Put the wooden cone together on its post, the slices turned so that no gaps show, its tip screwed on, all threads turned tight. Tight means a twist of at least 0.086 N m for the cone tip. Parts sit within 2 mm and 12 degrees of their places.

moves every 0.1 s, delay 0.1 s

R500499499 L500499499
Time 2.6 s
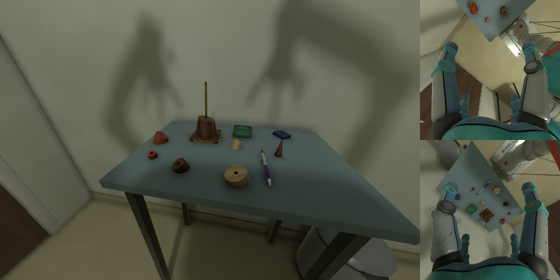C528 R536453304500600499401500513126t500427623i572500623m500572623r428500623e593413261 L439451313499600500599501487126t500573623i573500623m500427623r427500623e389412261

B505500494
B516500480
B528499461
L502500504 B537498447
R502500502 B540498442
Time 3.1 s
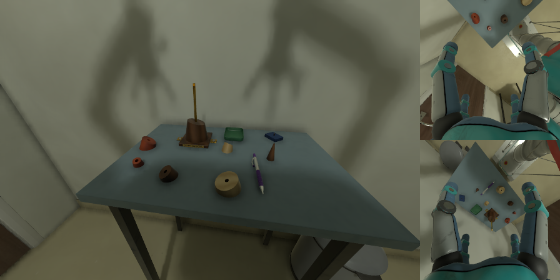C528 R536453304500600499401500513126t500427623i572500623m500572623r428500623e591413261 L439451312500600500599501487126t500573623i573500623m500427623r427500623e388412258

B536497450
L500498498 B526495472
B513493498
L498497495
R497496495 L497497494
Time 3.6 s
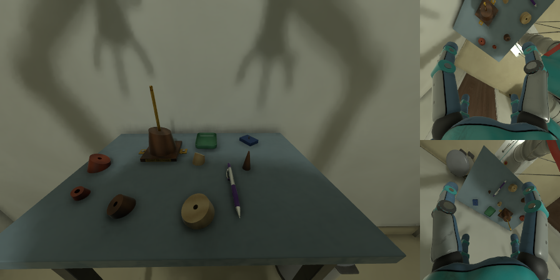C528 R537453304500600499401500513126t500427623i572500623m500572623r428500623e593413259 L439451313499600500599501487126t500573623i573500623m500427623r427500623e389412261

hold
hold
hold
hold
hold
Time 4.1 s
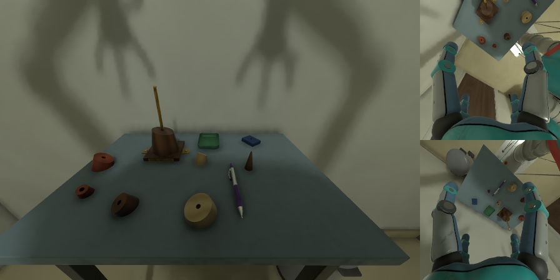C528 R536453304500600499401500513126t500427623i572500623m500572623r428500623e593413261 L439451313499600500599501487126t500573623i573500623m500427623r427500623e389412261

hold
hold
Lt500498499i500500499m500500499r500500499 B500500500
Lt500493502i496500501
Lt500477506i496500501m500501499r501500499
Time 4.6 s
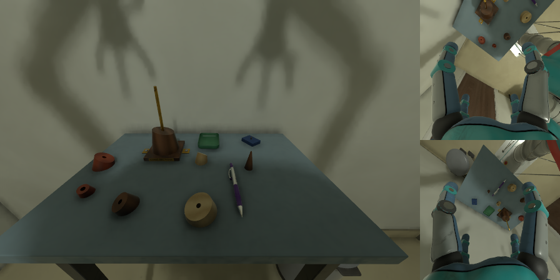C528 R536453304500600499401500513126t500427623i572500623m500572623r428500623e592413261 L439451313499600500599501487126t500571623i572500623m500428623r428500623e389412262

Lt500477505i494500501m500503500r503500500
Lt500476504m500504501r504500501
Lt500477501i495500501m500505501r505500501
Lt500481499i495500500m500505500r505500500
Lt500487498i495500500m500504500r504500500
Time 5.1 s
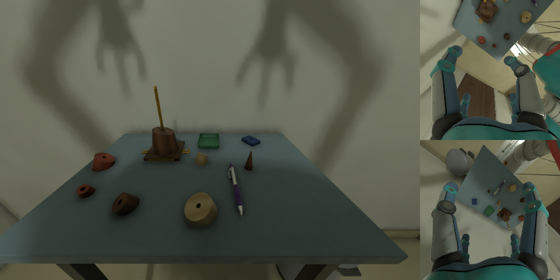C528 R536453304500600499401500513126t500427623i572500623m500572623r428500623e592413261 L439451313499600500599501487092t500538629i565500624m500432623r432500623e389412262

Lt500492498i496500500m500504500r504500500
Lt500493497i495500500m500504500r504500500
Lt500493497i495500500
Lt500493496
Lt500496498i495500499
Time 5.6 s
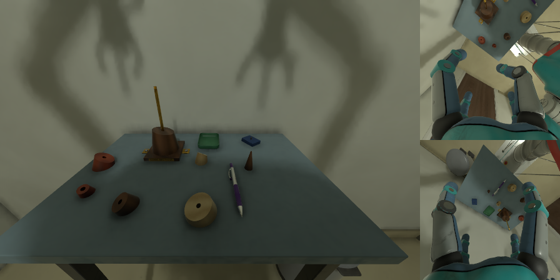C528 R536453304500600499401500513126t500427623i572500623m500572623r428500623e592413261 L439451313499600500599501487072t500523625i557500624m500438623r438500623e389412262

Li496500499
L500498498i496500499
L500497498
hold
Li499500500
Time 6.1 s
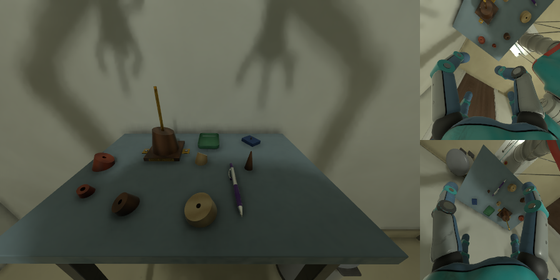C528 R536453304500600499401500513126t500427623i572500623m500572623r428500623e592413261 L439451312499600500599501487068t500520624i552500623m500439623r439500623e389412261

hold
hold
L505507498500499500500
L511517497500498500500
L517526496500497500500
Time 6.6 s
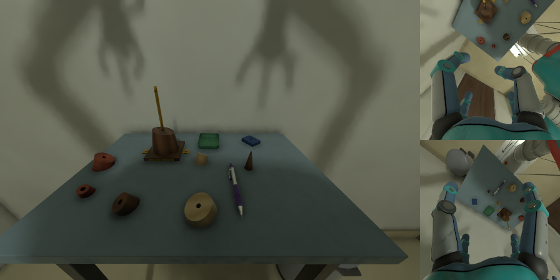C528 R536453304500600499401500513126t500427623i572500623m500572623r428500623e593413261 L441453312499600500599501488068t500520624i551500623m500439623r439500623e389412262

L522533496500496500500
L525538495500495500500e511499510
L527540495500495500500e514498512
L528542494500495500500e517499515
L528542494500495500500e519500517
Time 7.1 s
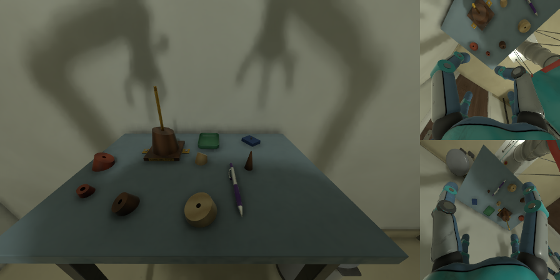C528 R536453304500600499401500513126t500427623i572500623m500572623r428500623e592413261 L453474310499600500600501496068t500520624i551500623m500439623r439500623e394412267

L527542495501495500500e522501519
L527542495501495499500e525502520
L528542494500495499500e529503521
L528541494500495500500
L527541495500495500500
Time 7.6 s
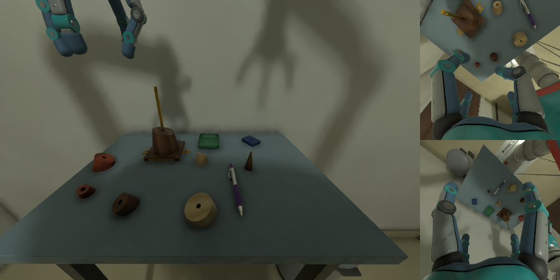C528 R536453304500600499401500513126t500427623i572500623m500572623r428500623e593413261 L469498307499600500600501505068t500520624i551500623m500439623r439500623e408413278

L527542495500495499500
L527542495501495499500
L528541495501495500500e543514517
L528541494500495500500e545516515
L528542494500494500500
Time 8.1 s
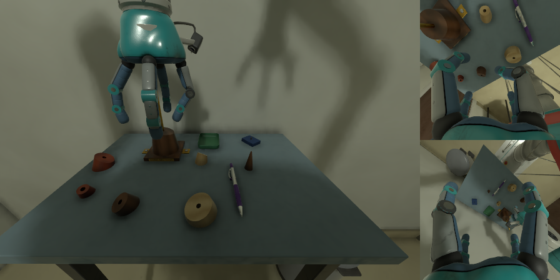C528 R536453304500600499401500513126t500427623i572500623m500572623r428500623e592413261 L484521304499600500599501514068t500520624i551500623m500439623r439500623e429419289

L527542495501494499500
L526541495501495499500
L523535495500496500500
L519528496500497500500
L513518497
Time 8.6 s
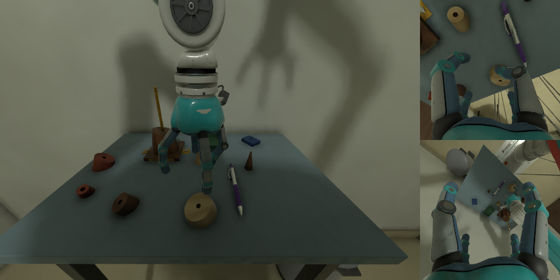C528 R536453304500600499401500513126t500427623i572500623m500572623r428500623e592413261 L498543302499600500597501523068t500520624i551500623m500439623r439500623e451432295

L507510498501499500500
L503503499
hold
hold
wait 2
L501500495500501499500
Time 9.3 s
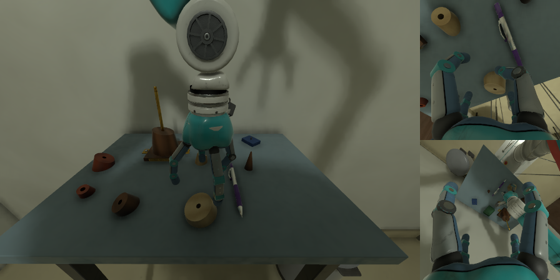C528 R536453304500600499401500513126t500427623i572500623m500572623r428500623e592413261 L501548301499600501597501525068t500520623i551500623m500439623r439500623e457437295

L501503491
L502506489500502500500
L502509489500502500500
L501512493
L501514497
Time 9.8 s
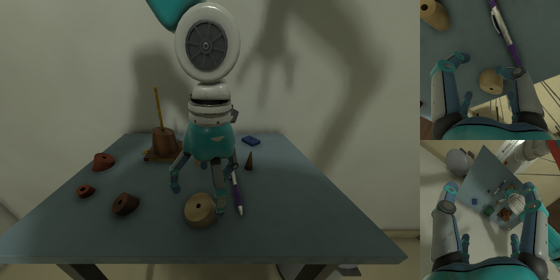C528 R536453304500600499401500513126t500427623i572500623m500572623r428500623e592413261 L501551297500600500597500522068t500520624i551500623m500439623r439500623e460437295

L500512499
L500509499
L500505499
hold
hold
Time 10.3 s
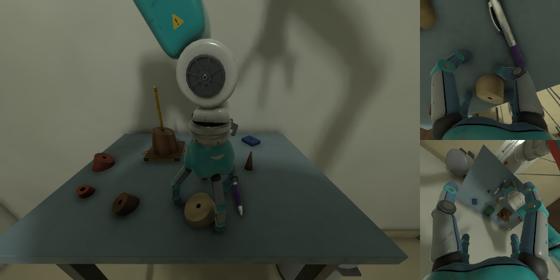C528 R536453304500600499401500513126t500427623i572500623m500572623r428500623e592413261 L502557296500600500597500522068t500520624i551500623m500439623r439500623e463442295

L500499500
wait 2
Lm500505501r505500501
Lm500506501r506500501
Lm500506501r506500501
Lm500506501r506500501
Lm500506501r506500501
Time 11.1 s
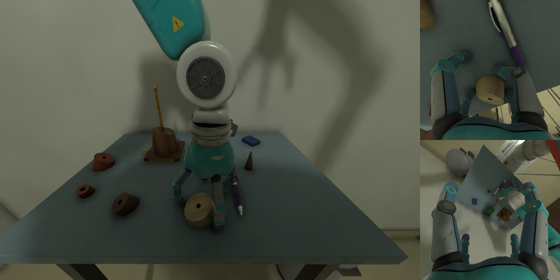C528 R536453304500600499401500513126t500427623i572500623m500572623r428500623e593413261 L502557297500600500597500522064t500520624i551500623m500443624r443500624e463442295

Lm500506501r506500501
Lm500506501r506500501
Lm500505500r505500500
Lm500504500r505500500
Lr506500500
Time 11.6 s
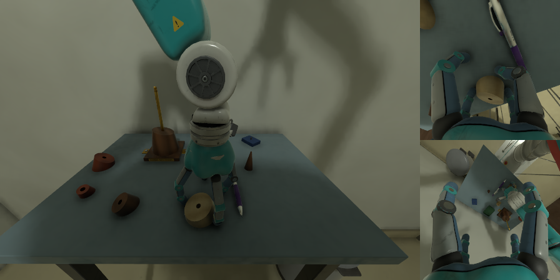C528 R536453304500600499401500513126t500427623i572500623m500572623r428500623e593413261 L502557297500600500597500522055t500520624i551500623m500452625r451500625e463442295

Lm500504500r506500500
Lr506500500
L500497499r505500500
L500489499r504500500
L499478499500501500500m500504500
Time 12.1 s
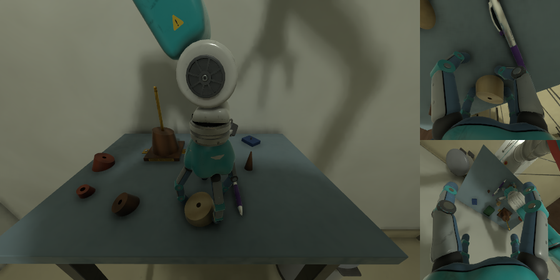C528 R536453304500600499401500513126t500427623i572500623m500572623r428500623e592413261 L502556296500600500597500522055t500520624i551500623m500452625r454500625e462442295

L498468502
L496461506499503501500
L490459515499507502500
L485460525498510503500
L483462530498512504500
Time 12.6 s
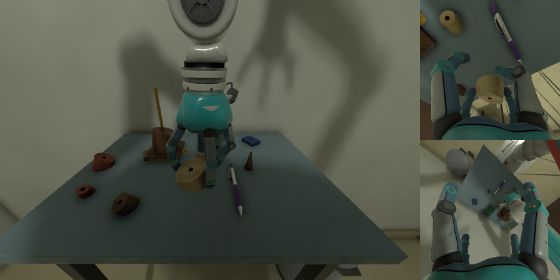C528 R536453304500600499401500513126t500427623i572500623m500572623r428500623e592413261 L499538302498600499599502515055t500520624i551500623m500452625r454500625e452432295

L482463531497513504500e473494501
L482463531497513504500
L481462532497513504500
L481463532497514504500
L481463532497514504500
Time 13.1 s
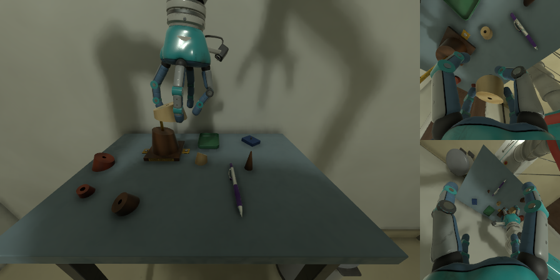C528 R536453304500600499401500513126t500427623i572500623m500572623r428500623e593413261 L488518319490599496599510490055t500520624i551500623m500452625r454500625e437429296

L482463532497513504500
L482463531497513504500
L482463531497513504500
L483466530497513504500
L487482522497510503500
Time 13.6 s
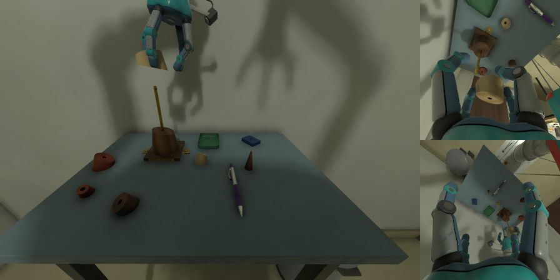C528 R536453304500600499401500513126t500427623i572500623m500572623r428500623e593413261 L478498337481598493593515466055t500520624i551500623m500452625r454500625e433429296

L492498513497507502500
L497507505499505502500e506505502
L500508501500503501500e504502501
L500504499
hold
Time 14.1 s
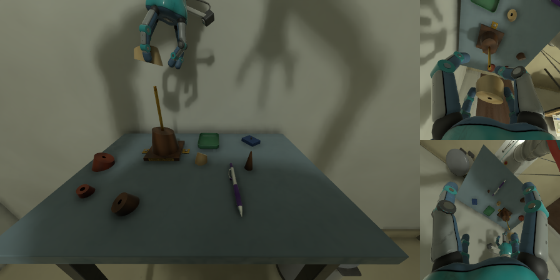C528 R536453304500600499401500513126t500427623i572500623m500572623r428500623e592413261 L475499343477597492588517456055t500520624i551500623m500452625r454500625e435432297

hold
L500499499
hold
hold
L501504499500501500500
L502510499500503499500
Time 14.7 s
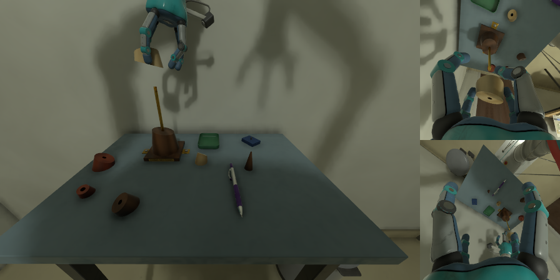C528 R536453304500600499401500513126t500427623i572500623m500572623r428500623e593413261 L475500343478597492588517456055t500520624i551500623m500452625r454500625e435433298

L502514499500504499500
L502516499500503499500
L501515498
L501512499
L500509499
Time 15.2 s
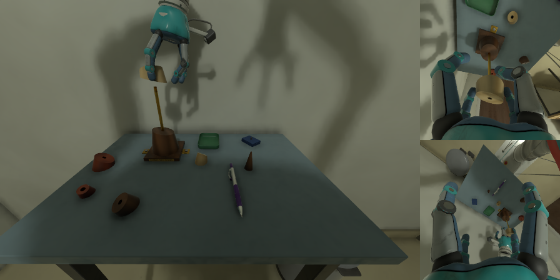C528 R536453304500600499401500513126t500427623i572500623m500572623r428500623e593413261 L476508343478597493586515452055t500520624i551500623m500452625r454500625e435436299

L500507499
L500505499
L500504499
L500504499
L500505499
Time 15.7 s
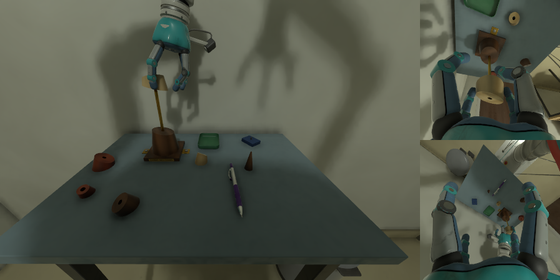C528 R536453304500600499401500513126t500427623i572500623m500572623r428500623e592413261 L476512343479597493586515452055t500520624i551500623m500452625r454500625e435438300

L500508499
L500512499
L500519499
L499525499
L500527500
